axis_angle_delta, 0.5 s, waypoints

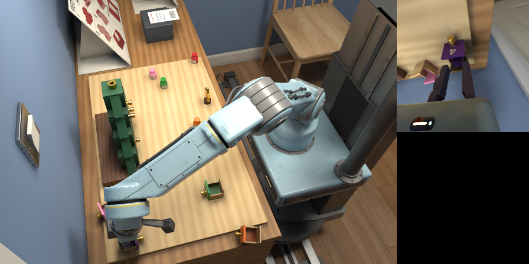R 639 287 870, 16 -1 -99, 0 100 -1, 26. Camera 552 618 1678, -16 -59 -79, -97 25 0

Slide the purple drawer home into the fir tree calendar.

position: -3.5 0.0 -0.2; rotation: -0.02 -0.99 -0.15 15.3
